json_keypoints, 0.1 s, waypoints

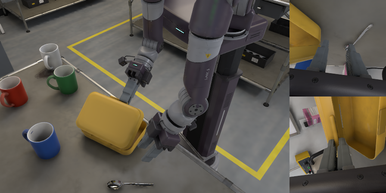R 399 134 131, 74 46 -48, -41 -25 -88, 8. L 426 314 81, 52 -17 -84, 27 96 -3, 36. Camera 627 674 694, -35 -63 -69, -87 49 -1
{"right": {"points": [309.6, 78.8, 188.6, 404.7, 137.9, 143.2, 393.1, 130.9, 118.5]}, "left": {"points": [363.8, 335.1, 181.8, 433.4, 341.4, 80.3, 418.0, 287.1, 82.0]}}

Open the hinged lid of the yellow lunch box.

{"right": {"points": [366.2, 113.4, 259.6, 447.1, 163.2, 185.1, 431.3, 153.4, 166.2]}, "left": {"points": [427.8, 378.6, 169.4, 498.7, 374.9, 68.6, 473.2, 324.6, 68.3]}}
